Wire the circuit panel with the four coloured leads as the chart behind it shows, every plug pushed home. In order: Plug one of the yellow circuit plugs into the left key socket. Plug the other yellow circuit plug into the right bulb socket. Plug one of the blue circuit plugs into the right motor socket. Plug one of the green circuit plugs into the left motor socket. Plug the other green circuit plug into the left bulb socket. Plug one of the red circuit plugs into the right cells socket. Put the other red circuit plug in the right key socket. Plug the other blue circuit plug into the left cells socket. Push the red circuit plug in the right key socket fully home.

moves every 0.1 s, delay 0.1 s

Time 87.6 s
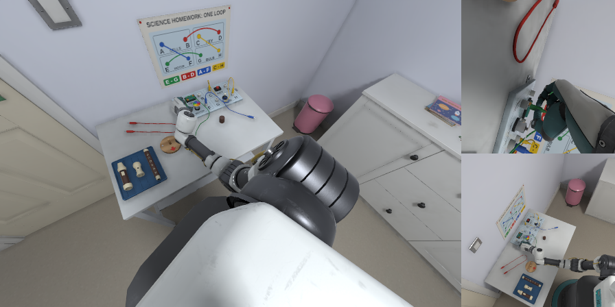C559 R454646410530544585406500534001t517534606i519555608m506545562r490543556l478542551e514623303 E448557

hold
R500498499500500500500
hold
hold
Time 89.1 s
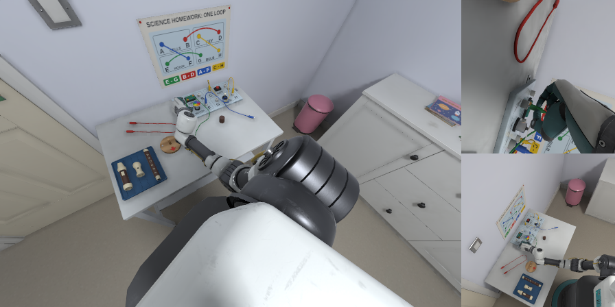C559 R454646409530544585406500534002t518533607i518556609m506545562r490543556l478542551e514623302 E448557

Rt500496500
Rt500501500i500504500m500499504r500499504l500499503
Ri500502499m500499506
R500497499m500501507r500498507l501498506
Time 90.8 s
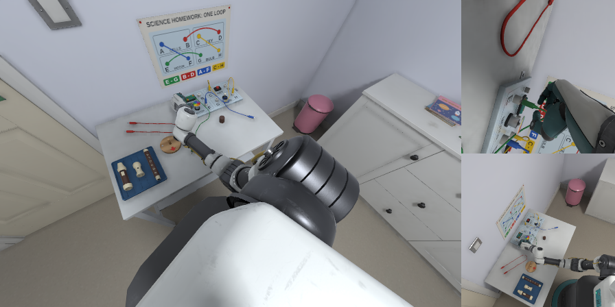C559 R454641410531542585406500534003t518533607i518560608m506544574r490540566l479539560e514623303 E448557

Ri501495500
R500499499i500495500
R500499499t500501500i500495500
R500500499t500497499i500495499
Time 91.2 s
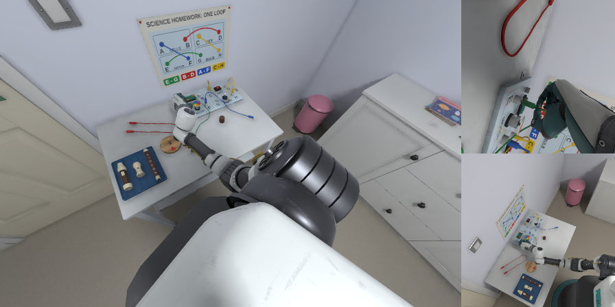C559 R454641410531542585406500534000t517537607i519555608m506544574r490540566l479539560e514623303 E448557

R500501500t501502498i501496498m500500499
R501503500t501508495i502492495m500500497r500500497l501500498
R501504499
R502507498t501509496i501492495m500500497r500500497l501500497
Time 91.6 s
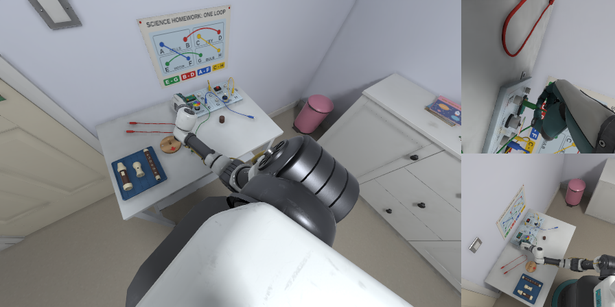C559 R454642411531542586406500534000t518537605i520553607m506544572r490540564l479539558e514623303 E448557

R502509498t501510495i501490494m500500497r500500497l501500497
R502511498t501512494i501489493m500500497
R503512498t502513493i503487492m500500497r500500497l500500498
R503512498t502515492i503486491m500500497r500500497l500500498
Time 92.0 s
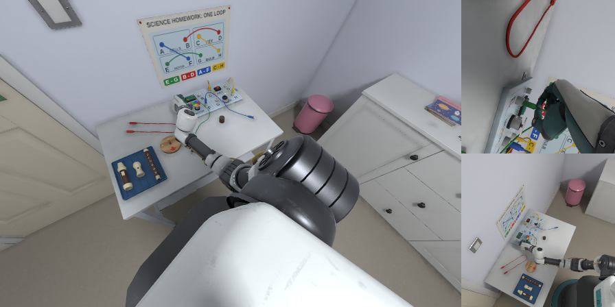C559 R454643411530542586406499534000t517538605i519553607m506544568r490540561l479539555e514623303 E448557

R503513497t503516491i503485490m500500497l500500498
R504515497m500500497r500501497l500501498
R504518497m500500497
R504520497l500501499
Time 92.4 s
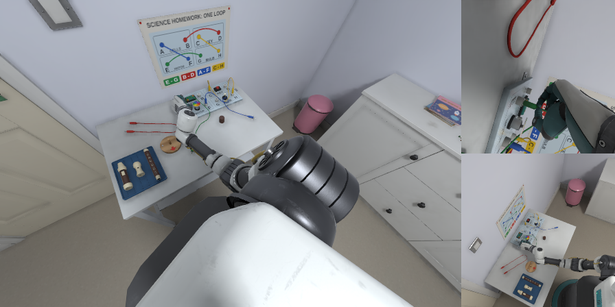C558 R454643411530541586406498533000t517538605i519553607m506544565r490540558l479540553e514623304 E448557

R499500500500500500500
Rm500501499r500501499l500501499
hold
hold
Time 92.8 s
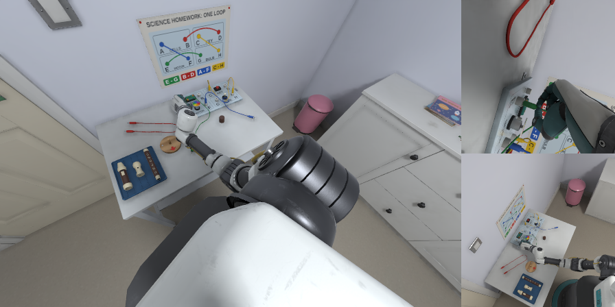C559 R454643411530541586406498533000t517538605i519552607m506545563r490541557l478541552e514623303 E448557

Ri503484490r500502499l500501499
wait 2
R500500499t503513492i503488491m500500501r499500501l500500501
R500498499t501503498i500499496m500499505l501498503
R500496498t501493500i499511499m500498506r500498506l501497505
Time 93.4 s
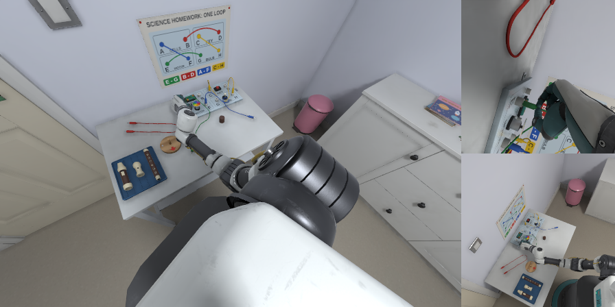C559 R454643411530541586406499533000t517538606i519552607m506544564r490543557l478541552e514623303 E448557

R499495495t500490502i498514500m500499506r500498509l501499504
R496492489t500488503i498514502m500500504l500499503
R494490481t500494500i499507501l500500502
R492487475i500501500m500500504r500500502
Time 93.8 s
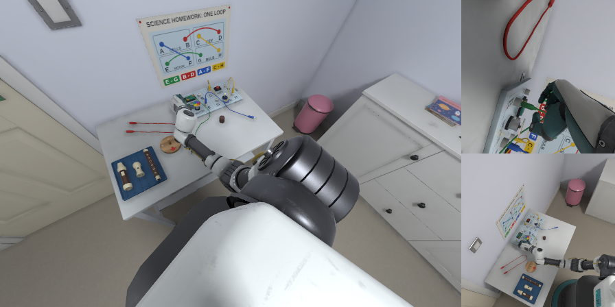C559 R453641407530541586406498533014t517527607i517567608m506543571r490540565l478539556e514624300 E448557

R492486473t500501499i500499500l501500502
R492487475
R494489479l501500502
R496492486
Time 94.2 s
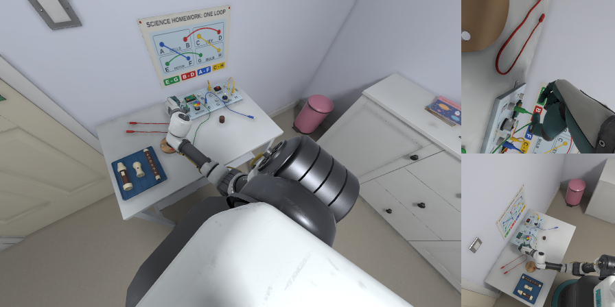C559 R450637398530541586406498533012t517527606i517566608m506543574r490540566l479539558e512626293 E448557

Rl500500501
hold
hold
R503499490497499500500t500497500i500503500
R507499482492498501500
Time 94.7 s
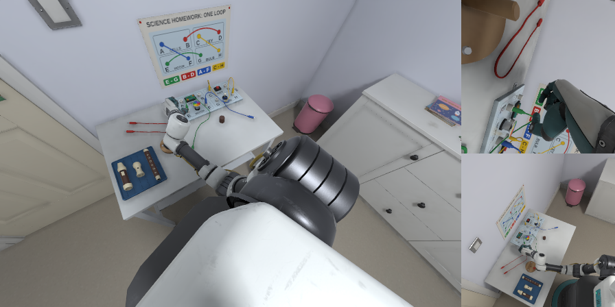C559 R449636397530541586406499533012t517528606i517566608m506543574r490540566l479539559e511626292 E448557

R511499476484497502500
R512499476477496502500
R511499476471494503500
R510500474468494503500
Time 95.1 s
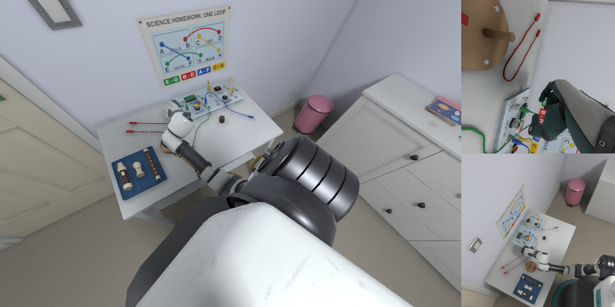C559 R453637388525560576404503529016t517525606i517569608m506543574r490540566l479539559e515627291 E448557

R511500473468493503500
R511500473468493503500
R512501473467494503500
R512501473467494503500
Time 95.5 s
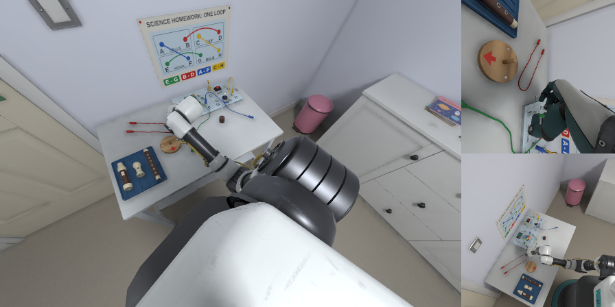C559 R457639377515587547402509517016t517525606i517569608m506543574r490540566l479539559e524624303 E448557

R513502474467494503500
R513503474467494503500
R512504474467495503500
R512506473467495504500
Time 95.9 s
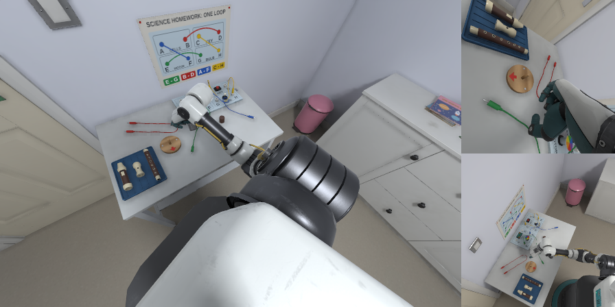C559 R461641365510599508401509504016t517525606i517569608m506543574r490540566l479539559e538616316 E448557

R512510475467495504500
R511513477467495503500
R508515482471496503500
R505516487475496503500
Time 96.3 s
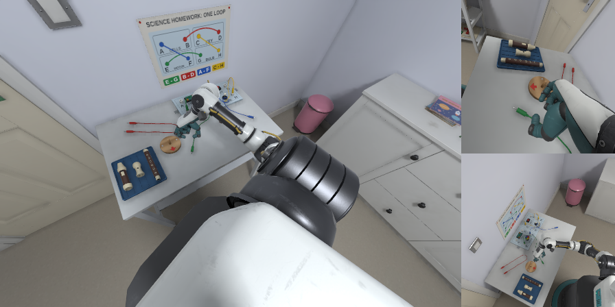C559 R465645354507594467400504492016t517525606i517569608m506543574r490540566l479539559e544611322 E448557

R503518492483497502500
R502518495490499501500
R501512497496500500500
hold
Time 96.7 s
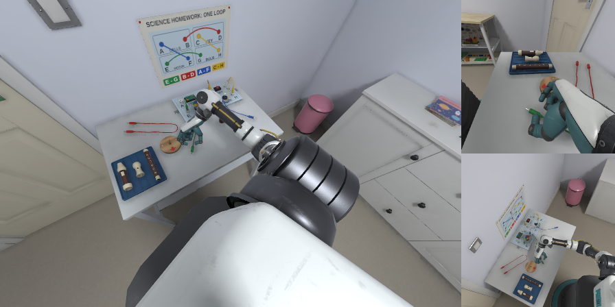C559 R466652351506585448401500489016t517525606i517569608m506543574r490540566l479539559e541612322 E448557

R500499499500500500500
hold
hold
R500501500500504500500
R500503500500508500500
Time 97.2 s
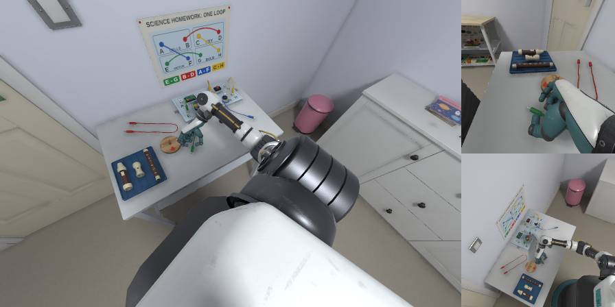C559 R466653351506585447401500489016t517525606i517569608m506543574r490540566l479539559e541612322 E448557

R501506500500510500500
R501508499500509500500
R500509499
R499509499
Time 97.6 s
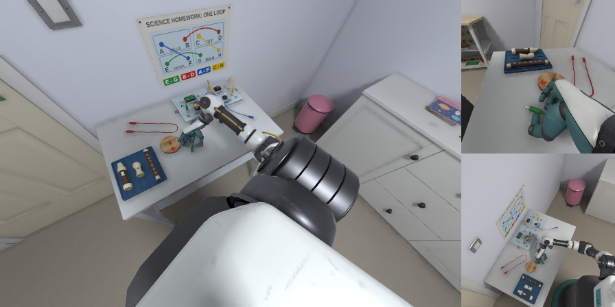C559 R466656351500585447400500501016t517525606i517569608m506543574r490540566l479539559e544612320 E448557

R499507499
R500504499
hold
hold
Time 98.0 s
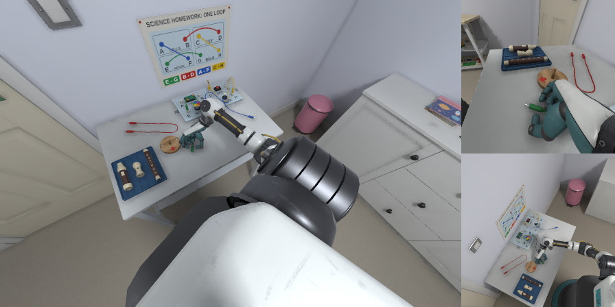C559 R466659351499584447400500501016t517525606i517569608m506543574r490540566l479539559e543613319 E448557

hold
R500499499501501500500t500505500i500495500
hold
Ri500495500
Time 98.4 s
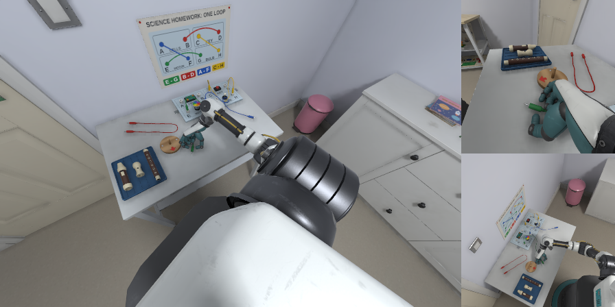C559 R465659351499585447400500502013t517527607i517567608m506543574r490540566l479539559e544613319 E448557

Ri500495500
Rt500501500i500495500
Rt500497500i501495500
Rt500496500i501495500
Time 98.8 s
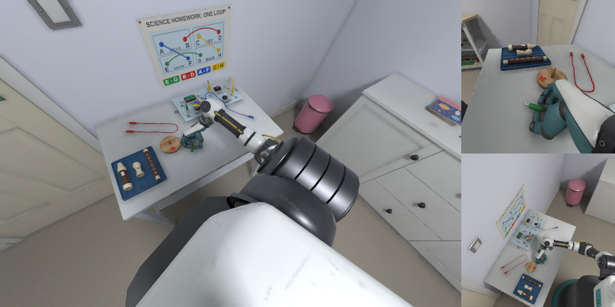C559 R465659351499585447400500502007t517530607i518561608m506543574r490540566l479539559e544613319 E448557

Ri501495500
Ri500495500
Ri500495500
Ri501495500
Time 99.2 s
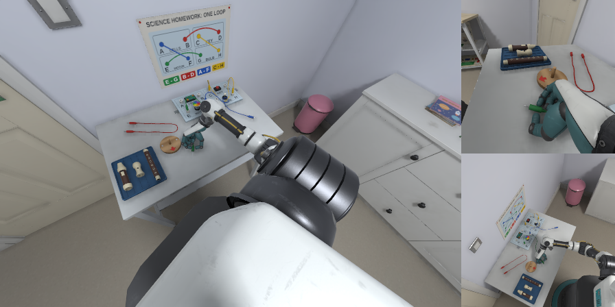C559 R466659351499585447400500502008t517526606i519555608m507543574r490540566l479539559e544613319 E448557

Ri501495499
Ri501495499
Rt500501499i500499499
Rt500505499i500497498m500500499r500500498l500500499
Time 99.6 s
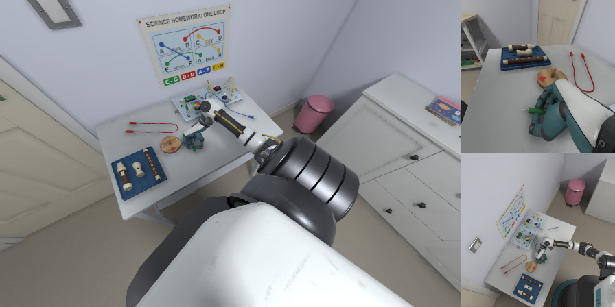C559 R466659351499585447400500502006t517526607i520550608m507543574r490540566l479539559e544613319 E448557

Rt501508498i501495497m500500497r500500497l501500497
hold
R500498498m500500497r500500497l501501497
Ri500493496m500500497r500500497l501501498
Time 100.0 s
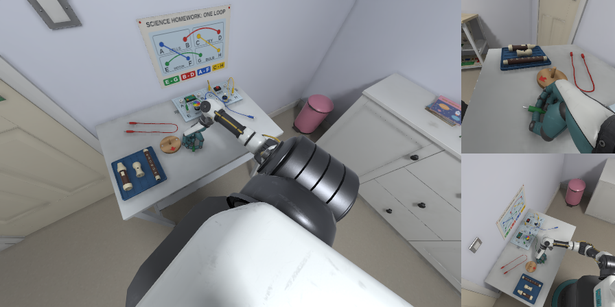C559 R466659351499585447400500502002t519530607i520552609m507543571r490540564l479539557e544613319 E448557

Rt499504497m500500497l500500498
Rm500500497r500500497l500500498
hold
Rm500500497r500501497l500501498
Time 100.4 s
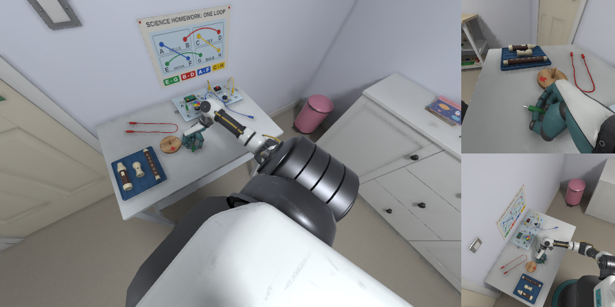C559 R465659351499585447400500502001t519531607i519552609m507543567r490540559l479540553e544613319 E448557

hold
hold
Ri502492495m500501498r500501498l500501498
hold
R500500499
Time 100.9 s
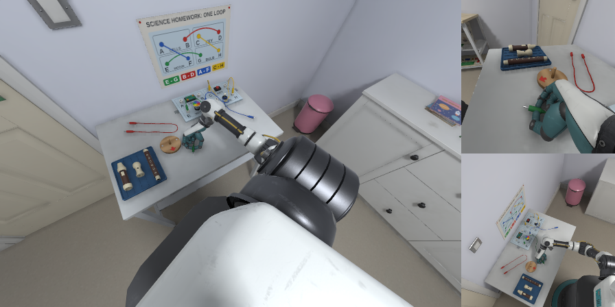C559 R465659351499585447400500502002t518531607i522552609m507544564r490542557l478541551e544613319 E448557

Rm500501499r499501499
Rt500502497i498493495
Rt500503497i498492495r500501499
Rt500504496i498491494
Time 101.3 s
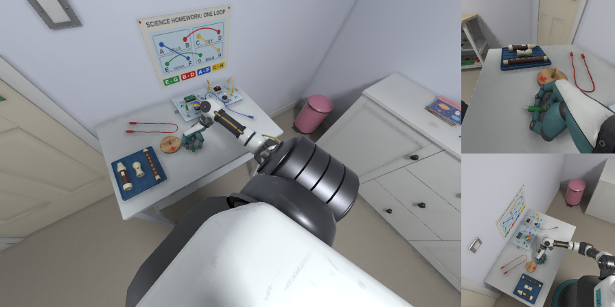C559 R465659351499585447400500502003t518531607i522552609m507545563r490542556l478542551e544613319 E448557

Rt500507496i498490493
R501493500501499501500t500510494i498487491
R501481504504498504500t501511494i500485490
R501465512509496509500i501486490
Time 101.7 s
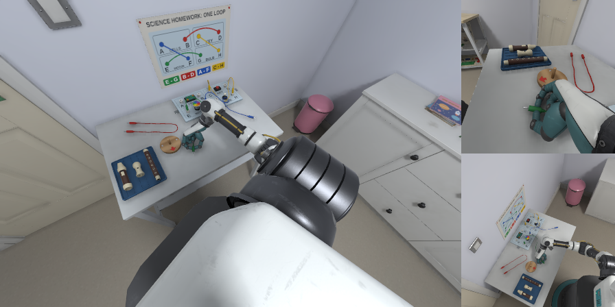C559 R466657352498586449400498501001t518532607i520553609m507545563r490543556l478542551e545612320 E448557

R502452522515494514500t500505496i501489493
R505445531519493518500t500504496i502490494
R507445537522493519500t500505496i503489493
R508449542523493518500t500507495i502487492
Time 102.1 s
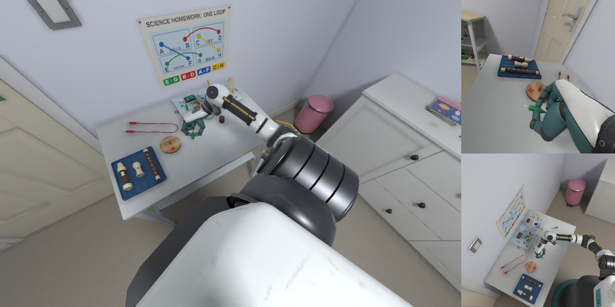C559 R467638363483593469403479490001t519533607i519553609m507545563r490543556l478542551e557599329 E448557

R509453545524494516500t500508494i503486491
R510457548525496514500t500509494i503485490
R512461550526498513500t500511493i504484489
R514467553527498512500
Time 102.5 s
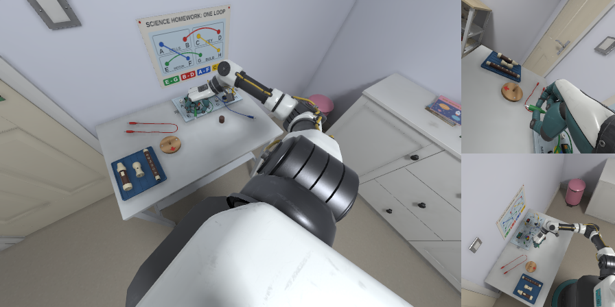C559 R470622383466594499409466474001t519533608i519553610m507545563r490543556l478542551e565582337 E448557

R516472555528499510500t500509494i503485490
R517479556528500508500i503486491
R519486557529501507500t499504496i502489493m500500499
R521497557530501505500t499503496i502490494
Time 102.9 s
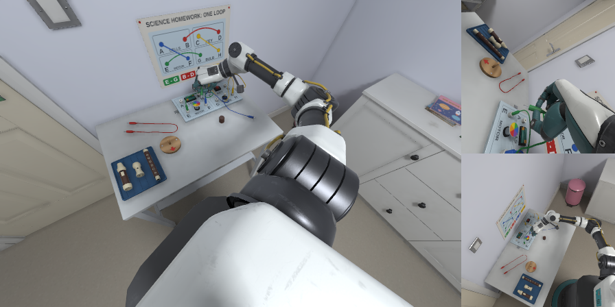C559 R476613406455583532414468461001t519533608i519553610m507545563r490543556l478542551e566575340 E448557

R523509555531503503500
R523522549531504501500t499504496i501490493
R523534541531505499500t499506496i502489493m500500501
R519541529529505497500t500507495i502488492
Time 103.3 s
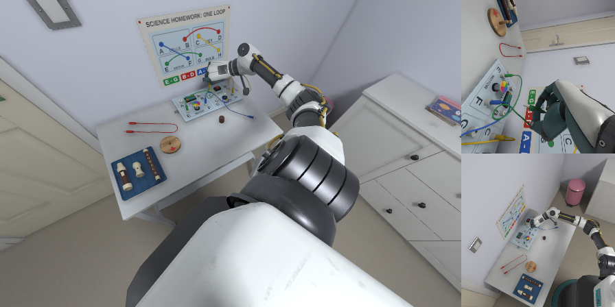C559 R485620427455563563412483455002t518532608i520553610m507545562r490543556l478542551e562580339 E448557

R515544517525505496500t500508494i502487491
R510539508520504497500t500509494i502485490
R506533502512502497500i503486490
R503524499506501498500t499504496i502489493m500500499
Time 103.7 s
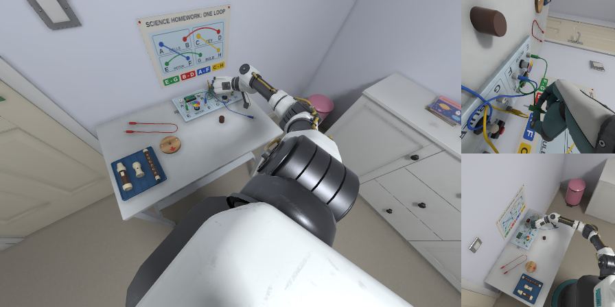C559 R490635433461545580410498457001t518533608i519553610m507545563r490543556l478542551e560588336 E448557

R501516498i502490494
R500509498t500505496i502489493
hold
hold
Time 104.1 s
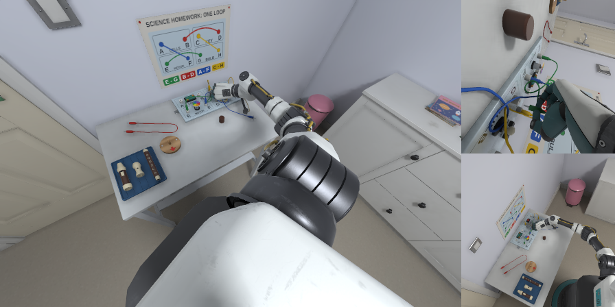C559 R490641433462544581410500457001t518533608i519553610m507545562r490543556l478542551e557591335 E448557

hold
hold
hold
R500496498
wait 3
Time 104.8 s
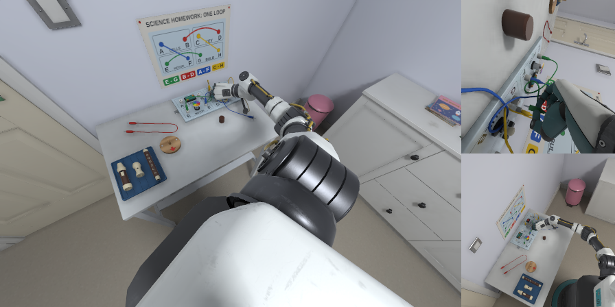C559 R490640433462544581410500457001t518533608i519553610m507545562r490543556l478542551e557591335 E448557

hold
R500499497
R500501496
R500503496
R500503496
R499503497
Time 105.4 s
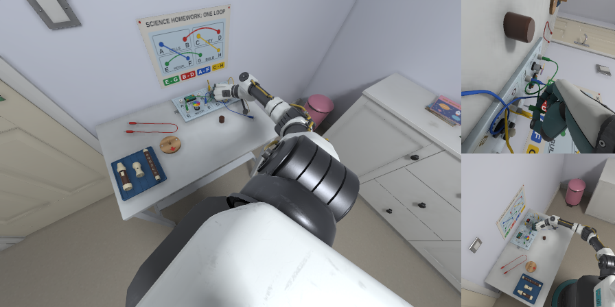C559 R490642433462544581410500457001t518533608i519553610m507545562r490543556l478542551e557591335 E448557

R499503498
R500503499
R500503499
R500503499
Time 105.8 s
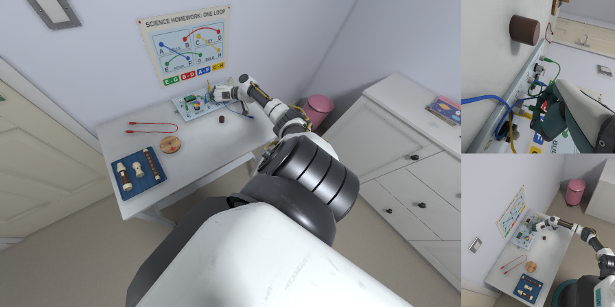C559 R490644432462544581410500457001t518533608i519553610m507545562r490543556l478542551e556592335 E448557

R500504499m500500501
R500504499
R501505499t500507495i503488492
R501505498t500508495i503486491
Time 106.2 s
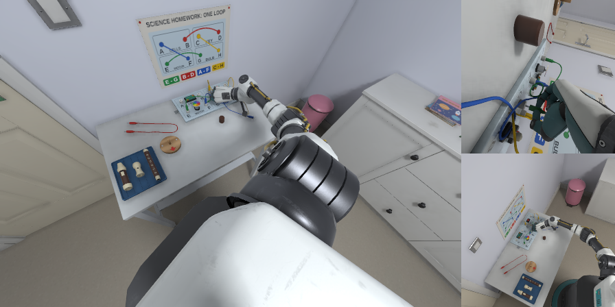C559 R489645433461544581410500457001t518533608i519553610m507545563r490543556l478542551e555593335 E448557

R500498499500500500500t501509494i503485490
Rt501510493i504484489
hold
hold
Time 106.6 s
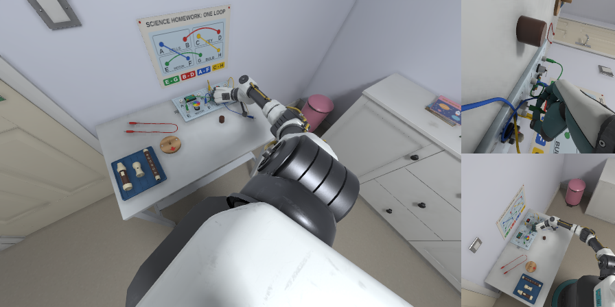C559 R489645433461544581410500457001t519533608i519553610m507545563r490543556l478542551e555593335 E448557

hold
hold
Rt500510494i503485490
Rt499506496i502488493m500500499
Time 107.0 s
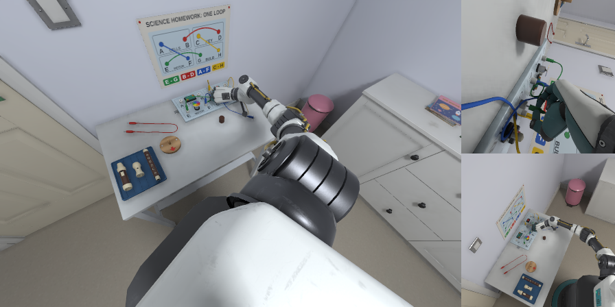C559 R489645433461544581410500457001t519533608i519553610m507545563r490543556l478542551e555593335 E448557

Rt499505496i502489493
hold
Rt499506495i501487491
Rt499508494i501486490m500500501
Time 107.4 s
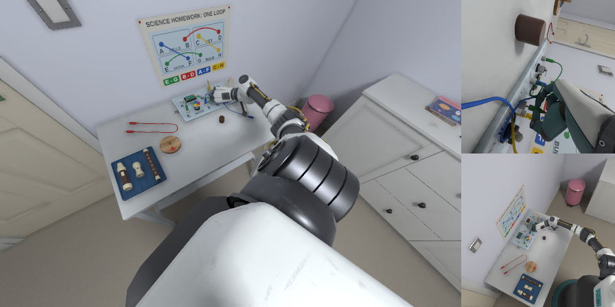C559 R489645433461544581410500457001t519533608i520553610m507545562r490543556l478542551e555593335 E448557

Rt500509494i502485490
Rt500510493i502484488
Rt500511493i503483488
Rt500508495i503486491
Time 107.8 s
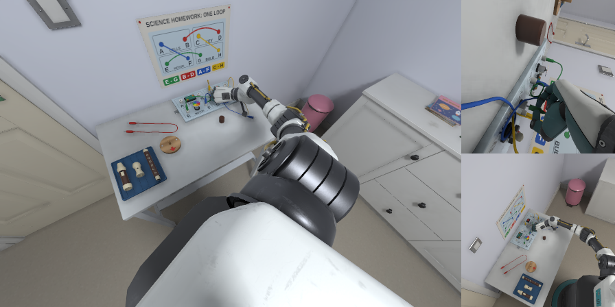C559 R489645433461544581410500457001t518533608i519553610m507545563r490543556l478542551e555593335 E448557

Rt499506496i502488492
Rt500505496m500500499
Rt500505497i502489493
R501498498t499504497i501492494m500500501r500500501l500500501
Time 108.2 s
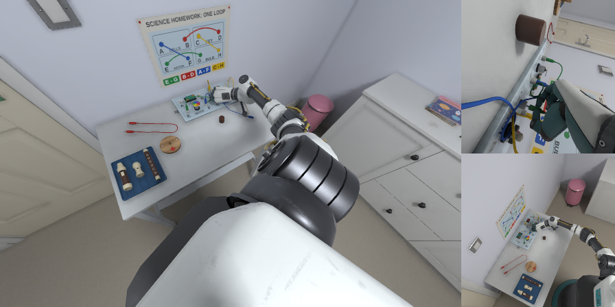C559 R489645433461544581410500457001t519533608i519553610m507545562r490543556l478542551e555593335 E448557

Rt499502498i500501497m500498507r500497503l501498505
Rt499500499i499508498m500499507r500498506l501497506
Rt499499499i499508498m499499509r500498509l501498507
Ri499508499
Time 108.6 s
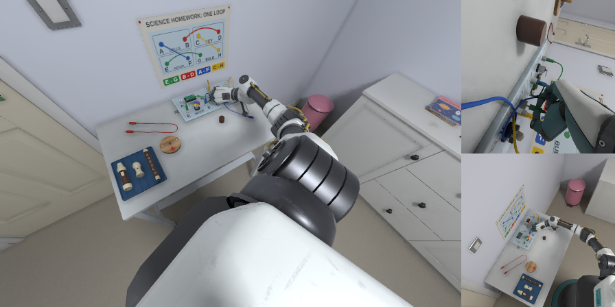C559 R490645433461544581410500457002t518533607i518557608m507543569r490540560l479539556e555593335 E448557

Rm500500505
Ri500504500l500500501
hold
hold
